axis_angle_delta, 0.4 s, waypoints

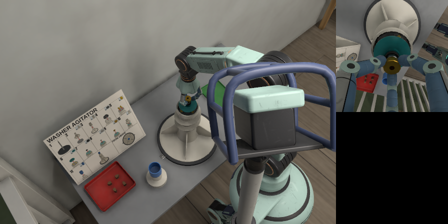R 393 11 353, 0 0 -100, -98 21 -1, 23, tips 0 -19 146, 17 10 146, -17 10 146. Base. Camera -125 540 1463, 41 -33 -85, -69 -73 -5

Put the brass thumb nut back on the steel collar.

position: 0.1 -0.1 0.1; rotation: 0.00 0.00 -1.00 26.5; gripper: 0.8; thumb: 0.0 1.6 -0.7; index: -1.7 -1.3 -1.0; middle: 1.6 -1.3 -1.0
base: 0.0 0.0 0.0
